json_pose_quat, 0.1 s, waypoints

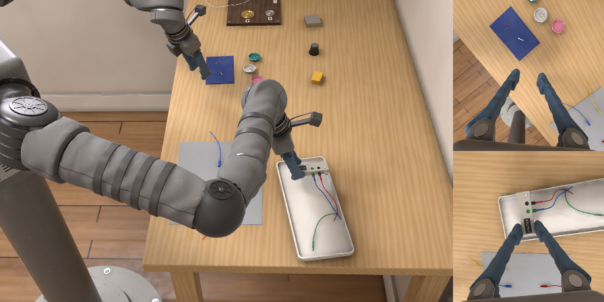R 560 -421 868, 27 -18 -95, -55 -84 0, 26. L 602 16 904, 33 2 -94, 1 -100 -2, 39. Camera -94 -1005 1872, 41 54 -73, 76 -64 -5
{"right": {"position": [0.560, -0.421, 0.868], "rotation": [0.047, 0.945, -0.283, 0.157], "gripper": 0.026}, "left": {"position": [0.602, 0.016, 0.904], "rotation": [0.010, -0.985, -0.004, -0.170], "gripper": 0.039}}

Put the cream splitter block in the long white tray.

{"right": {"position": [0.565, -0.406, 0.838], "rotation": [0.045, 0.945, -0.282, 0.159], "gripper": 0.000}, "left": {"position": [0.602, 0.015, 0.904]}}
